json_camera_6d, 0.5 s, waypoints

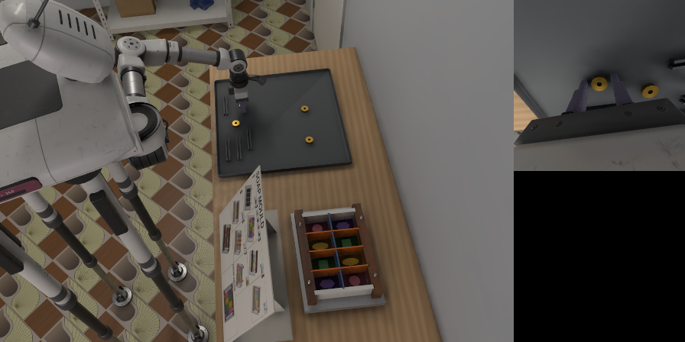R -54 -255 1780, 7 56 83, 13 82 -56, 41. Base. Camera 1336, -7 -56 -82
{"arm": {"position": [-0.054, -0.255, 1.780], "rotation": [0.989, -0.145, 0.017, 0.130, 0.818, -0.560], "gripper": 0.041}, "base": [0.000, 0.000, 0.000]}

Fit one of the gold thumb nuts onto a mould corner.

{"arm": {"position": [-0.055, -0.256, 1.779], "rotation": [0.991, -0.134, 0.008, 0.115, 0.820, -0.560], "gripper": 0.020}, "base": [0.000, 0.000, 0.000]}
